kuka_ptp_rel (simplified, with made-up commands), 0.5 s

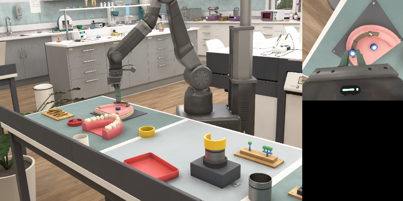R joints -13 27 103 0 50 -168, 460 25 63, 0 0 -100, -2 100 0, 23. Torso joints 433. Base. Camera 228 1702 515, 4 -96 -27, -100 -3 -5

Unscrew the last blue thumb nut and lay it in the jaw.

PTP_REL {A1 0.01, A2 -0.08, A3 -0.01, A4 -0.01, A5 0.11, A6 12.47}
GRIP(37.5)
